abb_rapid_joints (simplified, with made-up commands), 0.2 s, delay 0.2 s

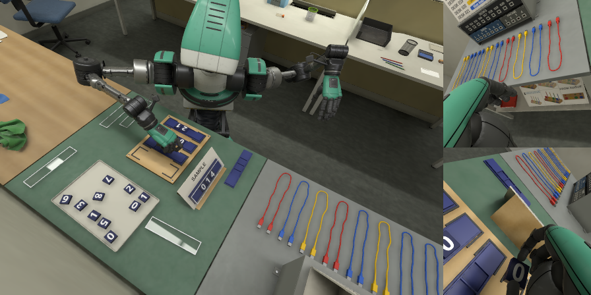R joints 146 75 -111 129 113 -57 -22, 461 -155 87, 10 -2 -100, 33 94 2, 17, tips 17 24 107, 18 68 109, 6 45 63, -10 42 56, -22 41 51. L joints 131 123 -57 125 108 -100 6, 301 459 215, 0 0 -100, -100 0 0, 96, tips 15 12 123, 21 -106 124, 4 -106 125, -13 -107 122, -28 -104 102. Torso joints 85. Base. Camera 973 -14 821, -59 8 -81, 1 100 9
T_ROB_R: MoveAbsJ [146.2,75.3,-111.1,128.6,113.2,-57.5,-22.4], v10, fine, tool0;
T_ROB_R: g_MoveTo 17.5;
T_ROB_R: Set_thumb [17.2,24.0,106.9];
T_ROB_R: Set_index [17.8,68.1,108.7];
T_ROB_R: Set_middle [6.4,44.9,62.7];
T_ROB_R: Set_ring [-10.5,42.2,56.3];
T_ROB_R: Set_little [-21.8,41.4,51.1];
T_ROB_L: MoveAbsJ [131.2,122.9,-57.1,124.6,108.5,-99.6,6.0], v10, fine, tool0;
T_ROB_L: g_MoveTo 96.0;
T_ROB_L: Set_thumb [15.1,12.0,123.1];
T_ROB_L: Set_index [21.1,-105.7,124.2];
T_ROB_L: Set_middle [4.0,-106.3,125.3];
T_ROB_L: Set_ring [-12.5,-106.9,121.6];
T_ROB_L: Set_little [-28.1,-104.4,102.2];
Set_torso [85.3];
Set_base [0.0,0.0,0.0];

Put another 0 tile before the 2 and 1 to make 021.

T_ROB_R: MoveAbsJ [143.0,68.3,-108.0,130.3,130.4,-66.6,-54.1], v300, fine, tool0;
T_ROB_R: g_MoveTo 2.3;
T_ROB_R: Set_thumb [17.2,30.9,104.7];
T_ROB_R: Set_index [19.0,59.3,105.2];
T_ROB_R: Set_middle [6.5,44.9,62.6];
T_ROB_R: Set_ring [-10.1,41.8,56.9];
T_ROB_R: Set_little [-21.3,41.4,50.9];
T_ROB_L: MoveAbsJ [131.2,122.8,-57.0,124.5,108.5,-99.7,6.0], v10, fine, tool0;
Set_base [0.1,0.0,0.0];
